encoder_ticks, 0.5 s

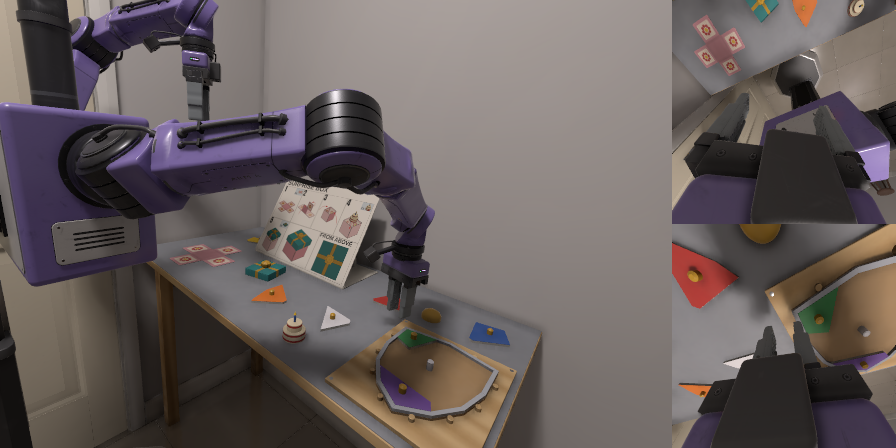R joints 128 64 27 88 -50 -77 51, 496 -475 60, -2 0 -100, -33 -94 1, 28. L joints 155 15 79 95 10 -116 76, 295 -22 441, 0 0 -100, -61 -79 0, 94. Torso joints 687. Base. Camera -107 -719 399, 79 57 -24, 60 -79 8
3506,2781,2356,3047,1478,1173,2633,28,3807,2224,2945,3130,2167,731,2915,94,687,0,0,2048

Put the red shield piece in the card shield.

3279,2485,2434,2738,1689,1222,2855,28,3807,2222,2945,3128,2169,730,2915,94,686,0,0,2048
